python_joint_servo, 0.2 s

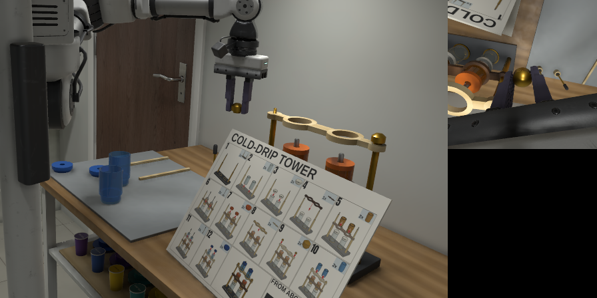R joints -47 110 81 106 68 94 -74, 696 -79 300, -1 0 -100, -22 97 0, 27. Torso joints 682. Base. Camera -218 -710 548, 77 56 -30, 60 -79 8
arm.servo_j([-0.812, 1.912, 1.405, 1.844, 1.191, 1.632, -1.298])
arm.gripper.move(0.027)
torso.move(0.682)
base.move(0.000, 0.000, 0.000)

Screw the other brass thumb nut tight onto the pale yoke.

arm.servo_j([-0.671, 1.966, 1.441, 1.675, 1.163, 1.648, -1.445])
arm.gripper.move(0.019)
